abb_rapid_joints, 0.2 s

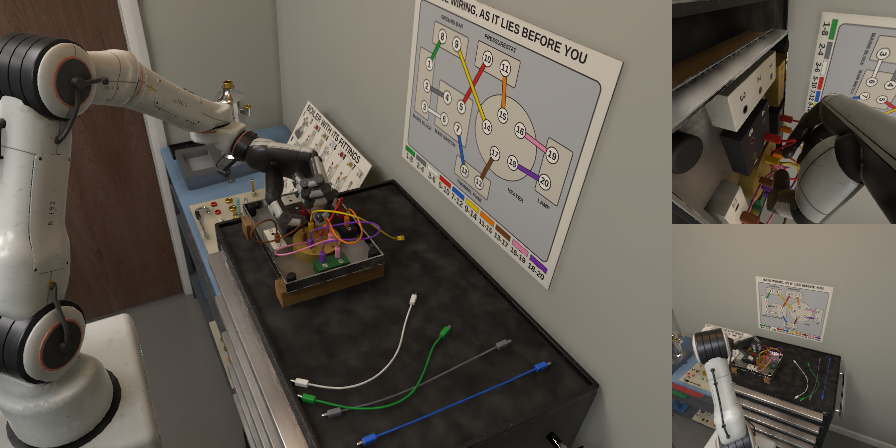R joints -44 21 108 -96 92 29, 557 145 93, -1 -85 -52, 100 -1 0, 8, tips 24 46 155, 25 88 157, 9 62 106, -14 57 94, -31 55 84. Torso joints 527. Base. Camera 238 -651 740, 34 72 -60, 91 -42 0
MoveAbsJ [-44.0,20.6,107.8,-95.9,92.3,29.2], vmax, fine, tool0;
g_MoveTo 7.7;
Set_thumb [24.2,45.6,154.5];
Set_index [25.3,87.6,156.9];
Set_middle [8.8,61.6,105.6];
Set_ring [-13.9,57.0,94.1];
Set_little [-30.5,55.5,84.4];
Set_torso [527.1];
Set_base [0.0,0.0,0.0];

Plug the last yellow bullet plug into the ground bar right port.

MoveAbsJ [-43.1,16.9,106.5,-91.7,89.8,28.1], vmax, fine, tool0;
g_MoveTo 8.1;
Set_thumb [24.3,45.0,154.6];
Set_index [25.1,87.9,156.8];
Set_middle [8.9,61.7,105.7];
Set_ring [-13.9,57.4,93.3];
Set_little [-30.3,55.5,84.5];
